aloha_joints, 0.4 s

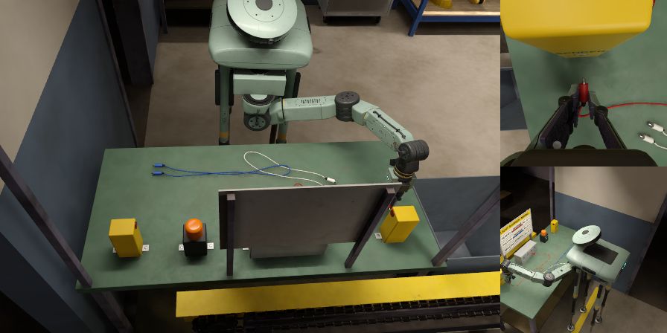R joints -88 104 79 69 -101 -100 15, 618 475 75, 10 -1 -100, 2 -100 1, 14. Torso joints 588. Base. Camera 1387 -95 1187, -64 5 -77, 1 100 5
[-1.538, 1.813, 1.373, 1.207, -1.769, -1.748, 0.260, 0.12, 0.588, 0.000, 0.000, 0.000]

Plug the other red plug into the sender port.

[-1.465, 1.799, 1.399, 1.131, -1.728, -1.727, 0.222, 0.00, 0.588, 0.000, 0.000, 0.000]
